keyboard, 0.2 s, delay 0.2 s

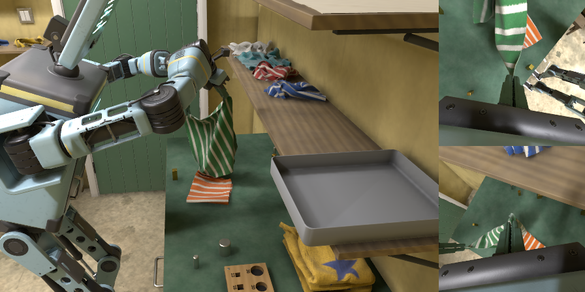R 17 427 1200, 43 80 41, 68 0 -73, 2. L -134 558 1342, 21 89 -42, -81 -8 -58, 2. Base. Camera 1600, 0 47 88, 100 0 0

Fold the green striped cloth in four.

R> a10 r12 s10 k1 e2 j1 x2 L> a1 r5 s4 i1 e2 l1 x1
